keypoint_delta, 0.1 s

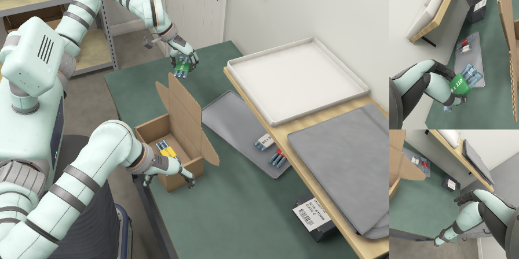R -55 716 438, 0 100 0, 100 0 7, 81, tips 13 -10 103, 18 89 104, 3 90 105. L -31 785 924, -5 100 4, -98 -6 17, 40, tips 11 -13 105, 17 -65 105, 4 -66 106. Base. Camera 1856, 1 77 64, 100 -1 0

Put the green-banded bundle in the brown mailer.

R500500500500500500500500500 L456478492507500494480500507t503465488i500523494m500513497 B500500500
